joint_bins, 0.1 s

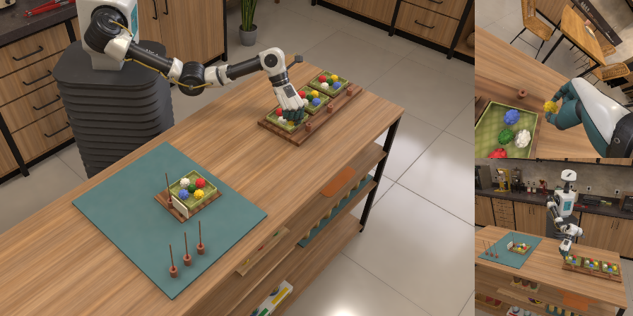R joints 60 -2 61 -30 -89 46, 685 -287 94, 0 1 -100, 63 -77 0, 10, tips 15 30 124, 16 66 125, 7 44 64, -10 43 57, -21 41 52. Torso joints 256. Base. Camera 577 -1483 1095, -5 71 -71, 100 7 0

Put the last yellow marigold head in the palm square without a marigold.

128 128 127 128 128 128 0 128 128 128 128 128 128 128 128 128 128 128 128 128 128 128 128 122 121 137
